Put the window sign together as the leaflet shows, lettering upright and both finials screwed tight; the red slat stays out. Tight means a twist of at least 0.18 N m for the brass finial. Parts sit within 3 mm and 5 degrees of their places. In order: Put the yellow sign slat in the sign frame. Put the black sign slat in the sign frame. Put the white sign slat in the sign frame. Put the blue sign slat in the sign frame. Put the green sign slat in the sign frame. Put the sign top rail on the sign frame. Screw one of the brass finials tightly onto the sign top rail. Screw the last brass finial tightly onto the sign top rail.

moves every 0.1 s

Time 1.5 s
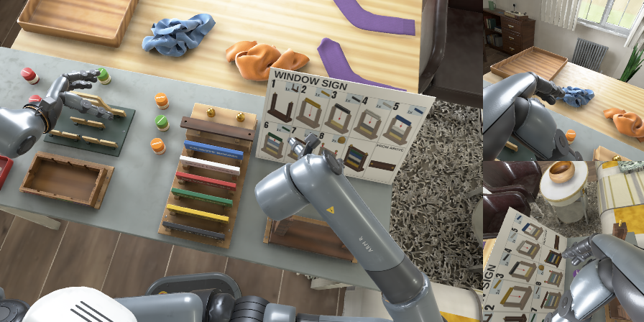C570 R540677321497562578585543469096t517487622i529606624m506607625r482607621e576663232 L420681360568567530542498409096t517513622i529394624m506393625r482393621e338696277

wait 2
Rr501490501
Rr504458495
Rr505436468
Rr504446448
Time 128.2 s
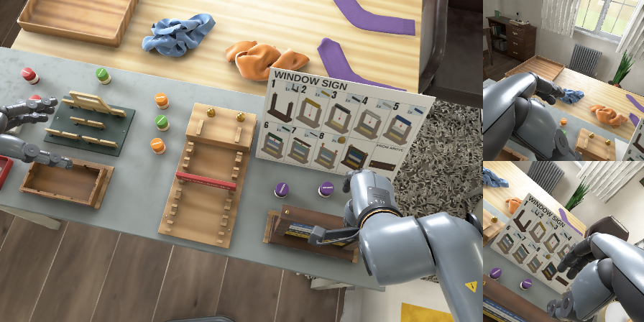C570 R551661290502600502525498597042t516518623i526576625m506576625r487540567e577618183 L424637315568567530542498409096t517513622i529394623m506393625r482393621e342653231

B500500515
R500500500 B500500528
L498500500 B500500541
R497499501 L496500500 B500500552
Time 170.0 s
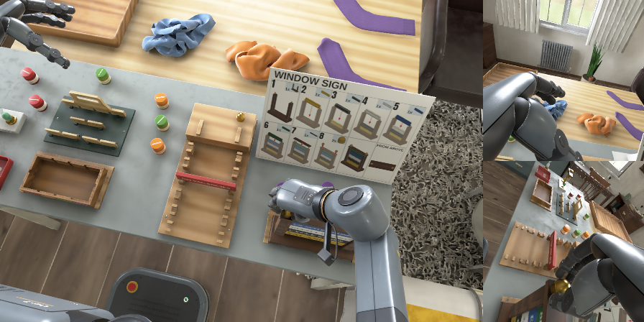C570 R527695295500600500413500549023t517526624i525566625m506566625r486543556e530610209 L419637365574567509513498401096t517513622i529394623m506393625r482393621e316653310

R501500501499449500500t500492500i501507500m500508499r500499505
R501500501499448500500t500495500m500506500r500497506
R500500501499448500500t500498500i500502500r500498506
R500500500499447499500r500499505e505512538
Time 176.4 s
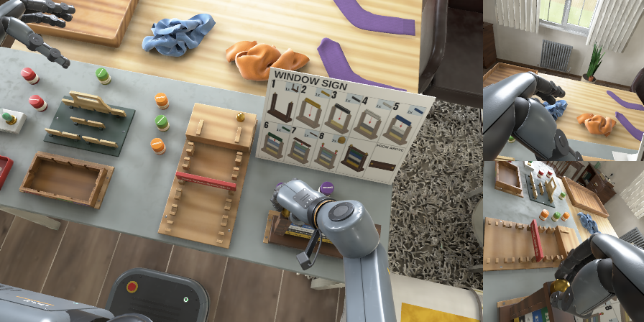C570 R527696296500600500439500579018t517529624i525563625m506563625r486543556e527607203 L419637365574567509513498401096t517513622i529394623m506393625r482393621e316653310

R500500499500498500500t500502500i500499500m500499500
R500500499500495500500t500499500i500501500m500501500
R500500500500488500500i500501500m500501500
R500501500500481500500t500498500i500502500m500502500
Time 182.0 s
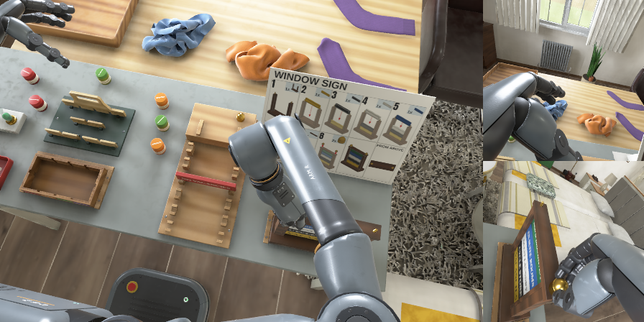C570 R527695296501600500562499421014t515532623i525563624m506563624r487542557e535616238 L418637365574567509514498401096t517513622i529394623m506393625r482393621e316653310

R501501498500528501500
R501501499500522500500
R501502499500520500500
R501502499500520501500
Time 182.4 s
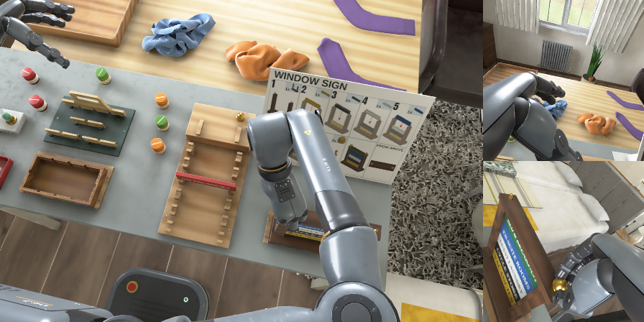C570 R527695296501600500532499405014t515532623i525563624m506563624r487542557e535619242 L418637365574567509513498401096t517513622i529394623m506393625r482393621e316653310

R501502499500519501500
R501502498501519500500e500500500
R501502498501520500500
R501502499501520501500
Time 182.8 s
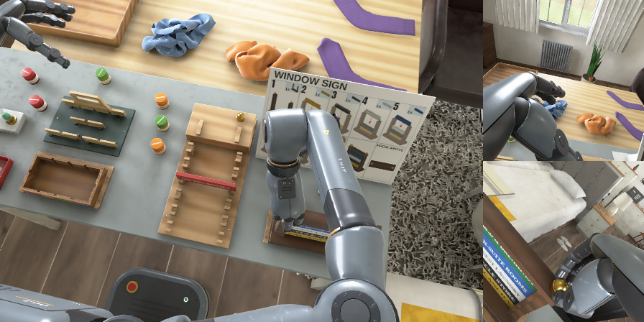C570 R527695296501600500507500400014t515532623i525563624m506563624r487542557e535619242 L419637365574567509513498401096t517513622i529394623m506393625r482393621e316653310

R500502499500519501500t507530487r500501499
R500502499500520500500
R500502499501520500500
R500502499501518500500
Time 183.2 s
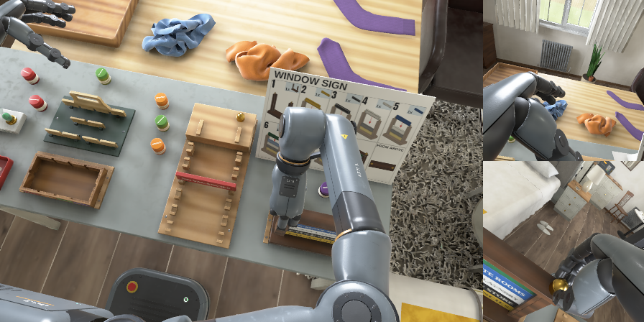C570 R527695296501600499476500403014t515532623i525563624m506563624r486543556e536620242 L419637365574567509513498401096t517513622i529394623m506393625r482393621e316653310

R500502499501512501500
hold
hold
R500502500500507500500
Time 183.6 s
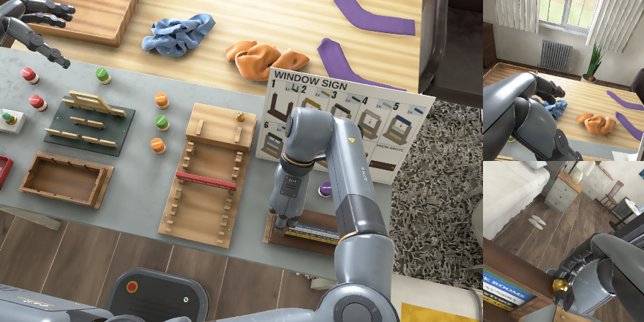C570 R527695296500600500468500405014t514532623i525563624m506563624r486543556e536620241 L419637365574567509513498401096t517513622i529394623m506393625r482393621e316653310

R500502499500515500500t509530487
R500502499501518500500
R500502499501517500500
R500502499501511500500
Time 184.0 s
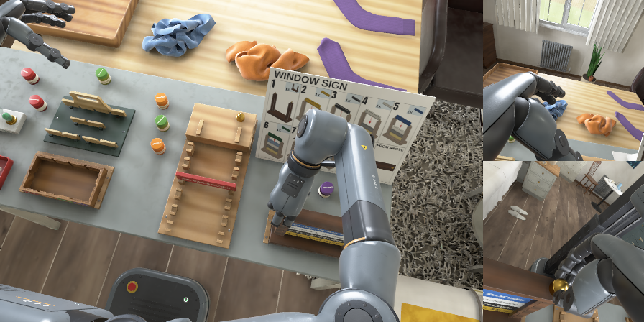C570 R527695296501600499447500415014t514532623i525563624m506563624r486543556e536621239 L419637365574567509513498401096t517513622i529394623m506393625r482393621e316653310

hold
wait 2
Rt505516495i499493498m500493497
R499501499t500501500i500499500m500499500
Rt500499500i500501500m500501500
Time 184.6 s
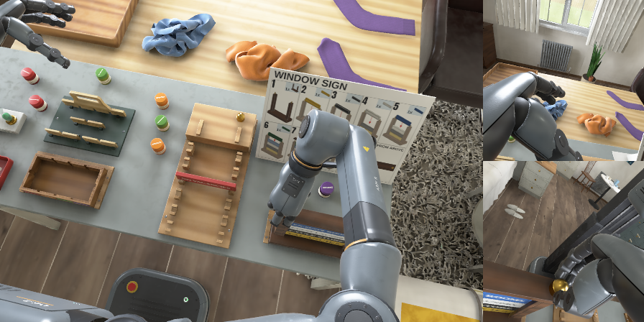C570 R527695296501600499446500416015t514531623i525563624m506563624r486543556e536621239 L419637365574567509513498401096t517513622i529394623m506393625r482393621e316653310

R500500500t501499500i500502500m500502500
R500500500t501500499i500503500m500503500
Rt501499499i500503500m500503500
Rt502491500i501509500m500509500r500498504
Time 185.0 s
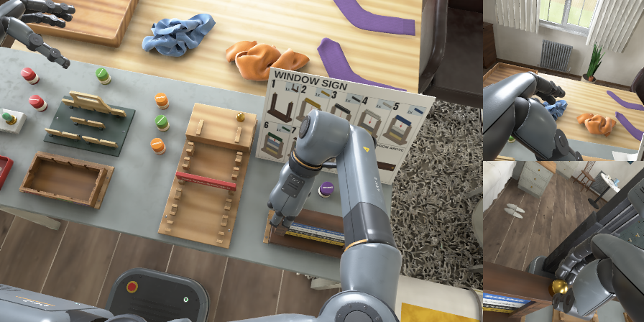C570 R527695296501600500445500416021t514528623i525565624m506566624r486543556e536621238 L419637365574567509513498401096t517513622i529394623m506393625r482393621e316653310

Rt503489500i501509500r500497506
Rt502492501i501506501r500498507
Rt501498500i500502500r500499506
R500496500500497500500r500500505
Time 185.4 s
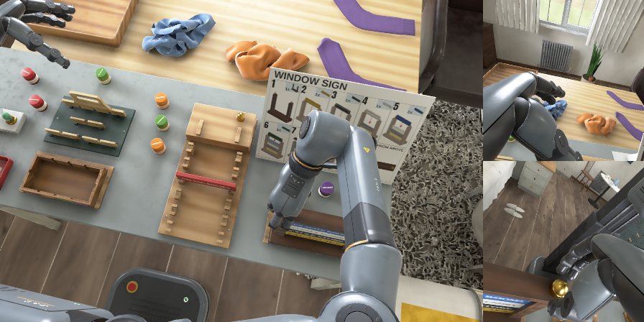C570 R527695296501600500445500416038t516519623i526574625m506574624r487540563e536621238 L419637365574567509513498401096t517513622i529394623m506393625r482393621e316653310

R500490500500491500500t500501500m500500501
R497480503500482501500
R493469508500475501500
R484472519499471500500e495493522
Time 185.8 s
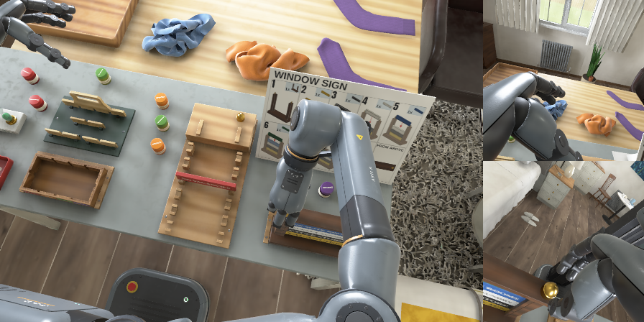C570 R526687297499600500467500406037t516520623i526573624m506574625r487540566e536619240 L419637365574567509513498401096t517513622i529394623m506393625r482393621e316653310

R474485532499470499500
R467495542500470500500
R465500544500470500500e482496550
R465500543500470500500e476485548
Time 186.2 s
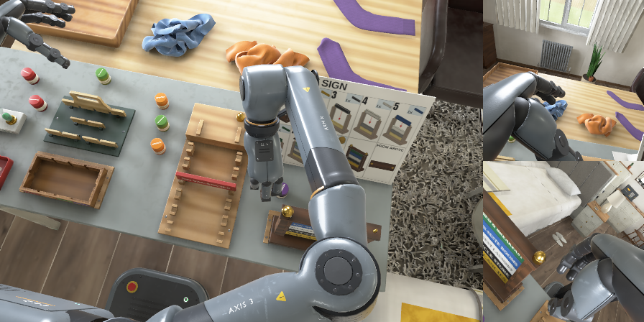C570 R514683313499600499511499401037t516520623i526573624m506574625r487540566e530618258 L419637365574567509514498401096t517513622i529394623m506393625r482393621e316653310

R465499542500470499500e470481547
R466501541500471500500e466481544
R469503543501471500500e463483540
R475509546501470500500e465493535
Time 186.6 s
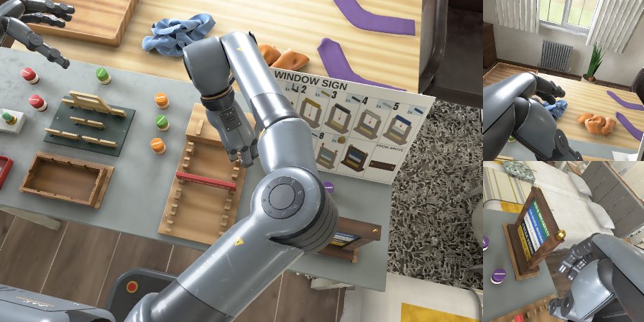C570 R501684329500600499548499412037t516520623i526573624m506574625r487540566e516610278 L418637365574567509514498401096t517513622i529394623m506393625r482393621e316653310

R482517547501470500500e468504531
R491524546501470500500
R500530544501470500500
R506534541501470500500
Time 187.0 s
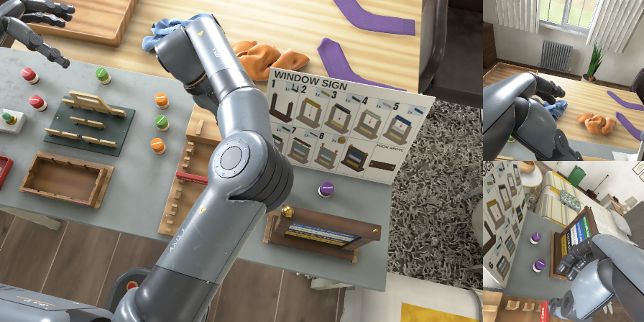C570 R494693351500600499584499446037t516520623i526573624m506574625r487540566e503614290 L418637365574567509514498401096t517513622i529394623m506393625r482393621e316653310

R509535540501470500500
R509536540501470500500
R510537539501470501500
R510539537501470501500
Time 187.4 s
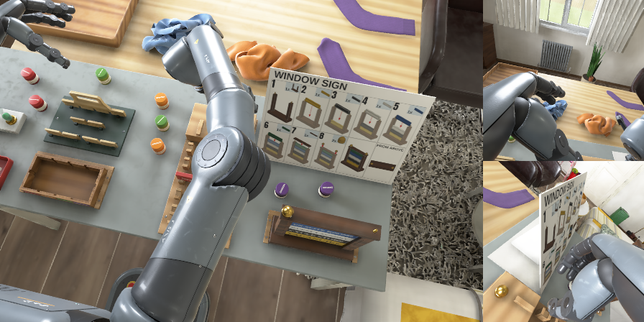C570 R497706366501600499598499483037t516520623i526573624m506574625r487540566e497623295 L419637365574567509514498401096t517513622i529394623m506393625r482393621e316653310

R509542534501470500500
R507544526502474500500
R505544516502480501500
R504537507501488501500
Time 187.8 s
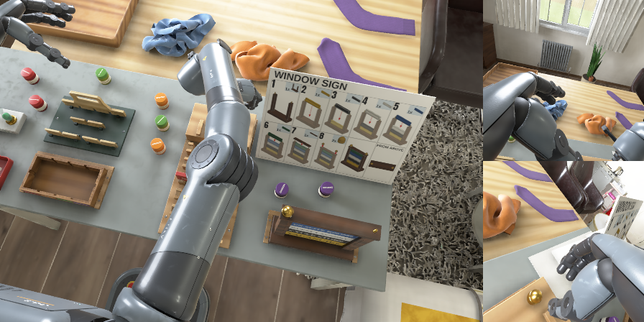C570 R501726380500600499597500526037t516520623i526573624m506574625r487540566e493636297 L419637365574567509514498401096t517513622i529394623m506393625r482393621e316653310

R502526502501495500500
R502514500
R501506499
hold
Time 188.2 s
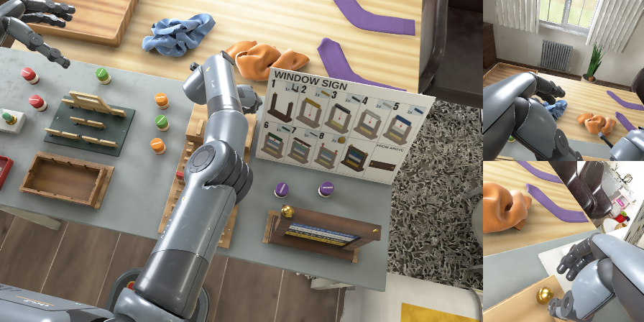C570 R501733381501600500595499531037t516520623i526573624m506574625r487540566e492641297 L419637365574567509513498401096t517513622i529394623m506393625r482393621e316653310

hold
hold
hold
R499504500
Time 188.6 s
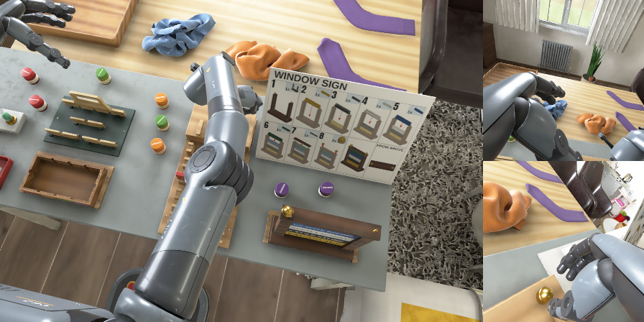C570 R501733381501600500595499530037t516520623i526573624m506574625r487540566e492641297 L419637365574567509513498401096t517513622i529394623m506393625r482393621e316653310

R497509500500500501500
R497514500
R498518500
R499519499
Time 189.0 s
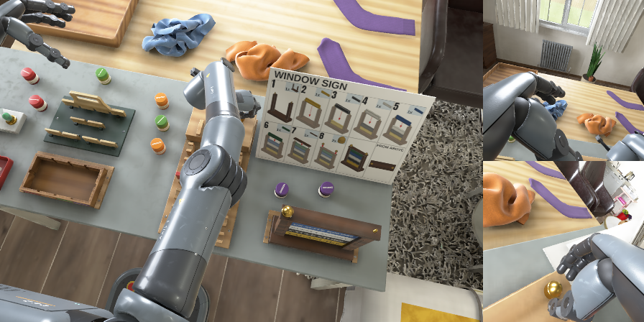C570 R500740381500600500595500530037t516520623i526573624m506574625r487540566e490645298 L419637365574567509513498401096t517513622i529394623m506393625r482393621e316653310

R500515500
R500511500
R500507500
R500504499
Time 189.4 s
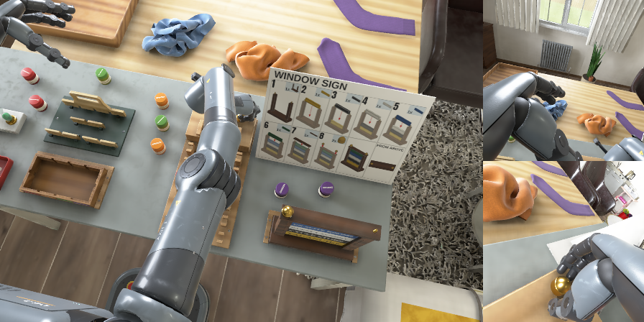C570 R500744381500600500595500530037t516520623i526573624m506574625r487540566e487650298 L419637365574567509513498401096t517513622i529394623m506393625r482393621e316653310

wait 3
Rt501500500
R500500500
R500495500
R500489500
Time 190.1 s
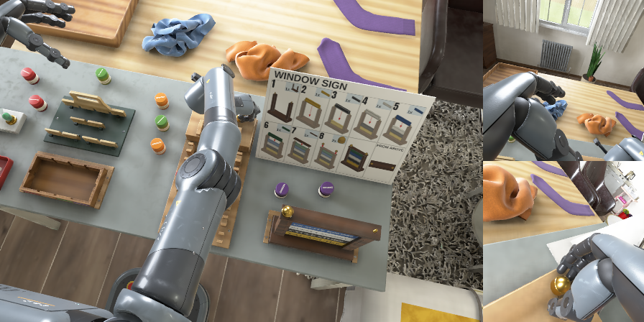C570 R500744381500600500595500530037t517520623i526573624m506574625r487540566e487649298 L419637365574567509513498401096t517513622i529394623m506393625r482393621e316653310

R501479500
R501474499
R504479497
R505489495
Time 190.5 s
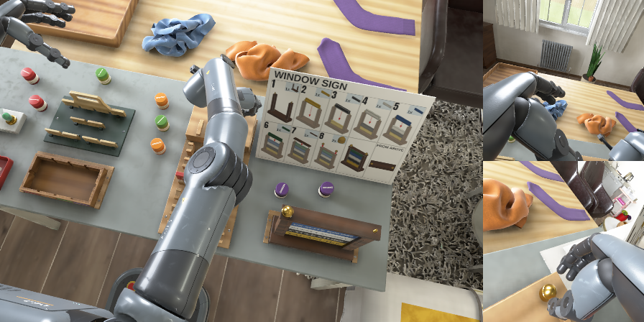C570 R501735380500600500595500530037t517520623i526573624m506574625r487540566e492641297 L419637365574567509513498401096t517513622i529394623m506393625r482393621e316653310

R504496497
hold
R500500500
hold
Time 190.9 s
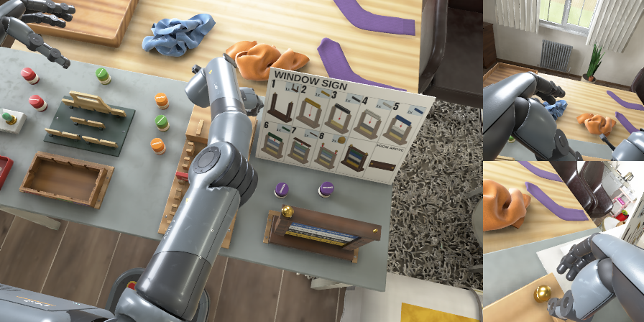C570 R502734380500600500595500530037t517520623i526573624m506574625r487540566e494640297 L419637365574567509513498401096t517513622i529394623m506393625r482393621e316653310

hold
hold
hold
R501500501
hold
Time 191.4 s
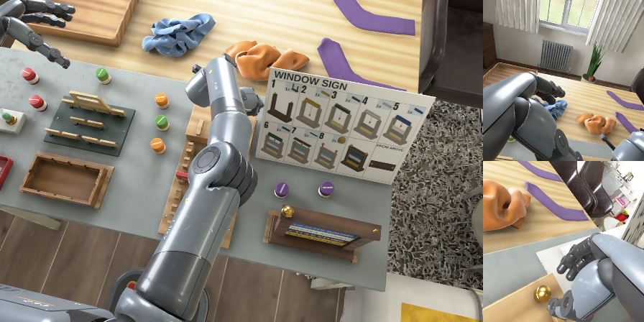C570 R502734380500600500595500530037t517520623i526573624m506574625r487540566e494640297 L419637365574567509513498401096t517513622i529394623m506393625r482393621e316653310

hold
hold
R498503501
R496507502
R496513502
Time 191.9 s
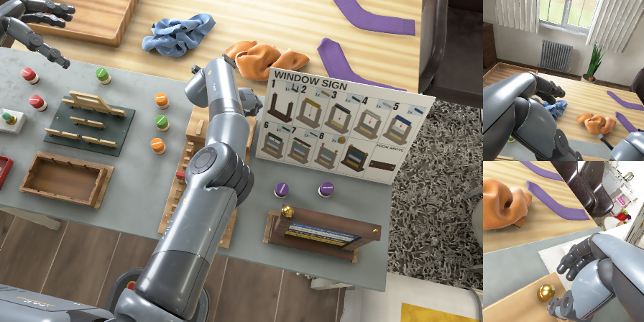C570 R501735380500600500595500530037t517520623i526573624m506574625r487540566e492642297 L419637365574567509513498401096t517513622i529394623m506393625r482393621e316653310

R497518502
R498519501
R499515500
R500511499
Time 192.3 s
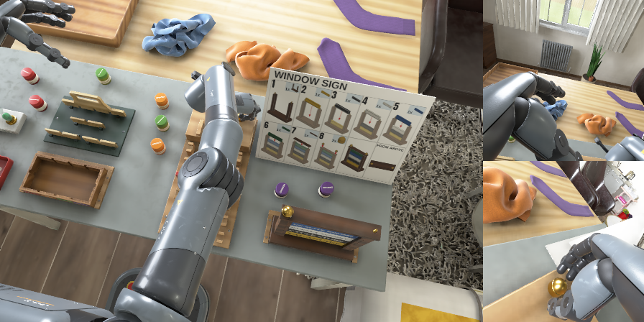C570 R500743381500600500595500530037t517520623i526573624m506574625r487540566e488648298 L419637365574567509513498401096t517513622i529394623m506393625r482393621e316653310

R500507500
R500504500
hold
Rt499500500
hold
Rt499502500i500498500m500497499
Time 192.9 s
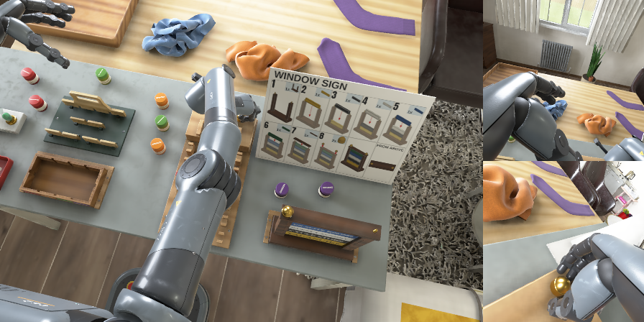C570 R500744381500600500595500530037t517520623i526573624m506573625r487540566e487650297 L418637365574567509513498401096t517513622i529394623m506393625r482393621e316653310

Rt500508500i499493500m500491500
Rt500511500i499489500m500488500
Rt500511500i499489500m500489500
R500501500t500510500i500496500m500495500
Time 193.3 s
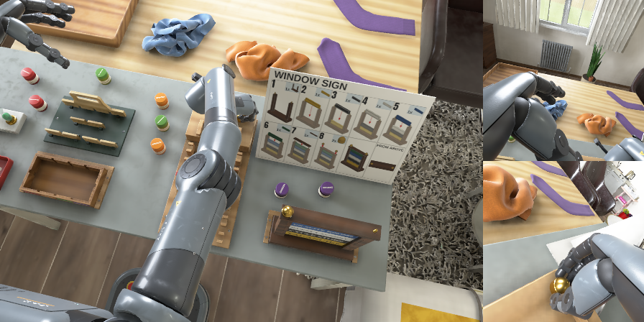C570 R500744381500600500595500530020t516527624i525564625m506562625r487540566e487650298 L418637365574567509513498401096t517513622i529394623m506393625r482393621e316653310

Rt501501499i500500499m500499499
Rt501507498i500498499m500497498r500500498
Rt502512496i500494498m500494497r500500497
R500500500t502514496i499493498m500493497
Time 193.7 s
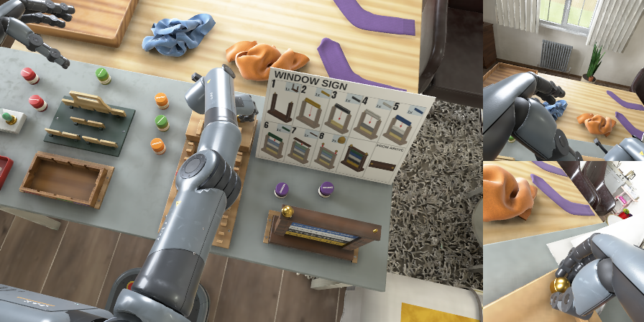C570 R500744381499600500595501530018t517528623i525564624m506562624r487540564e487650297 L419637365574567509513498401096t517513622i529394623m506393625r482393621e316653310

R501494500t502515496i499492498m500492497r500500497
R501485500t501514496r500500497
R499470497
R498458491r500500497
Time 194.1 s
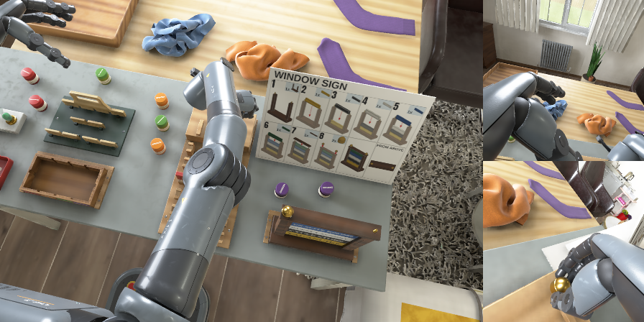C570 R500736380500600500595500530018t517529623i525564624m506562624r487540561e491644297 L419637366574567508513498401096t517513622i529394623m506393625r482393621e316653310

R496452483
R494451474
R493453468r500501498
R492456464
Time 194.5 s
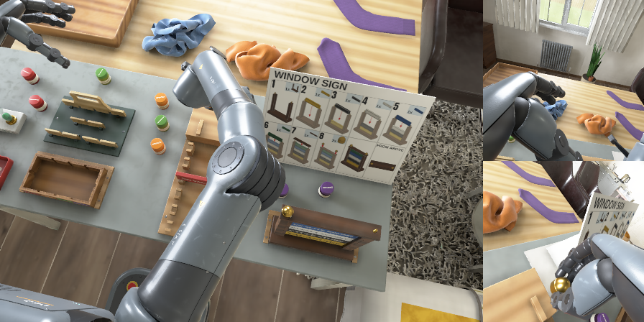C570 R498716369500600501595500531018t516529623i525564624m506562624r487541558e503624292 L419637365574567508513498401096t517513622i529394623m506393625r482393621e316653310

R491457463
R491457462499499501500r500501499
R491457462499497501500
R493458462499495500500
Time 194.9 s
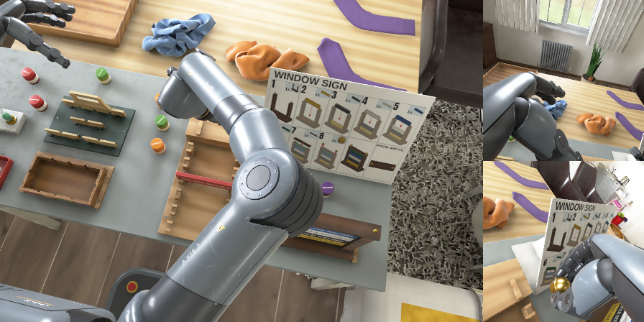C570 R495700355499600501595500533018t516529623i525564624m506562624r487542557e512608280 L419637365574567508513498401096t517513622i529394623m506393625r482393621e316653310

R500460460499495500500
R509464458499496500500
R523473459499495500500
R535483461499495500500
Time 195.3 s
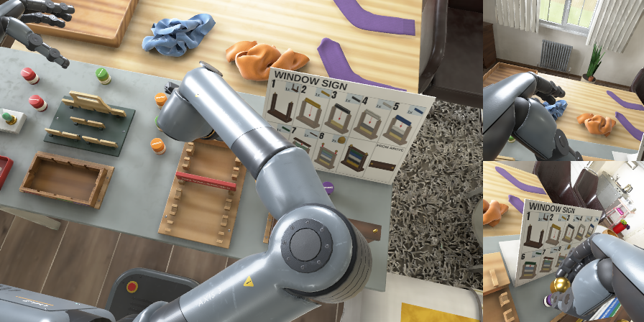C570 R500684335500600501591500541018t516529623i525564624m506562624r487542557e523600261 L418637365574567508513498401096t517513622i529394623m506393625r482393621e316653310

R542492464499495500500
R545497467499495500500
R547500468499496500500
R547500468499496500500
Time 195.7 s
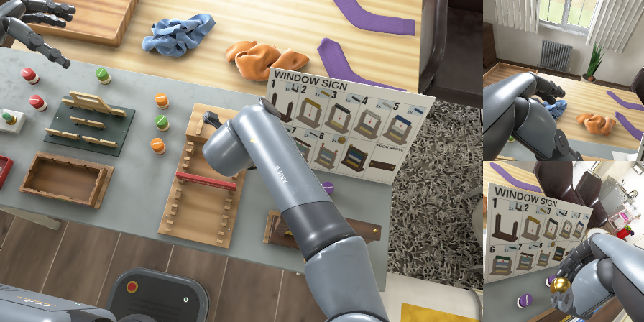C570 R520683321499600500588500547018t516529623i525564624m506562624r487542557e532604235 L419637365574567508513498401096t517513622i529394623m506393625r482393621e316653310

R547500468499495500500
R547499468500495500500
R548499469500496500500
R548500469500496499500e490522452
